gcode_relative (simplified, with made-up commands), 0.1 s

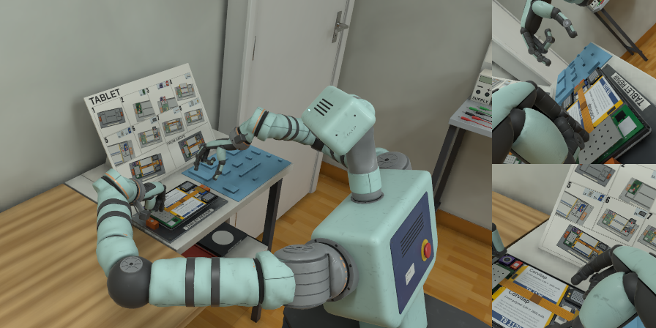R 579 -22 106, 1 47 -88, 100 -1 1, 35, tips 13 7 104, 13 72 105, 6 36 62. L 612 119 41, 2 -32 -95, -8 94 -32, 0, tips 18 -37 67, 15 -40 104, 5 -37 62. Base. Camera -104 866 814, 46 -73 -52, -81 -58 10

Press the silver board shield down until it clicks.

T1 G91 G1 X-2.4 Y-10.2 Z-2.3 A0.0 B0.0 C0.0 S35.1
T2 G91 G1 X-0.1 Y-0.1 Z-5.0
